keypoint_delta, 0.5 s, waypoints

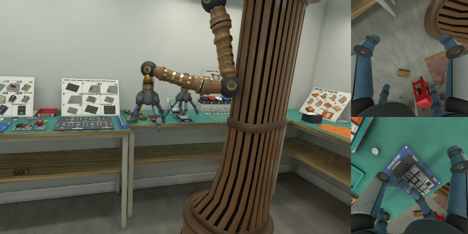R 88 452 1882, 0 100 0, 31 0 -95, 9, tips 0 -15 163, 126 0 171, 0 14 164, -135 0 167. L -129 362 1244, 0 100 0, 78 0 62, 195, tips 0 110 179, 110 0 179, 0 -110 179, -110 0 179. Base. Camera 1276, 2 25 97, 100 -7 0

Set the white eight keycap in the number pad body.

R499512499503500490497500508t500503498i500500500m500496497r499500500 B500500500
